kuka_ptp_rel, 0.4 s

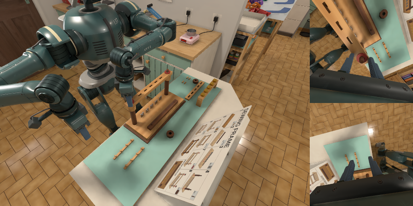R joints 91 80 -80 116 -85 100 -53, 372 -370 242, 0 0 -100, -100 1 0, 42. L joints 95 -9 -88 80 94 -92 -46, 378 -140 223, 1 0 -100, 70 -71 0, 44. Torso joints 415. Base. Camera 762 -433 712, -43 52 -74, 78 62 -2

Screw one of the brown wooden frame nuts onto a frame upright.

R: PTP_REL {A1 -1.34, A2 -2.97, A3 -0.85, A4 -0.33, A5 -1.27, A6 -1.78, A7 -2.72}
R: GRIP(52.7)
L: PTP_REL {A1 3.17, A2 2.77, A3 2.73, A4 2.26, A5 2.89, A6 -2.80, A7 1.46}
SET_torso({t1 3.3})
